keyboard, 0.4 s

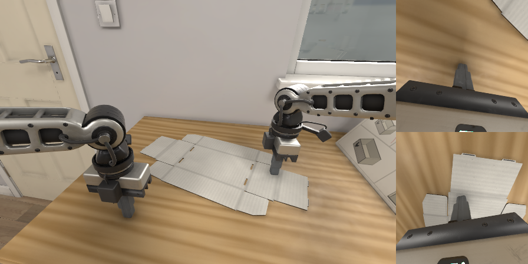R 216 348 410, 0 100 2, -13 2 -99, 0. L -154 351 278, 0 100 1, 99 0 -13, 0. Base. Camera 1143, 0 48 88, 100 0 0

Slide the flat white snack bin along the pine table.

R> a9 f1 s27 L> a9 s27 q1
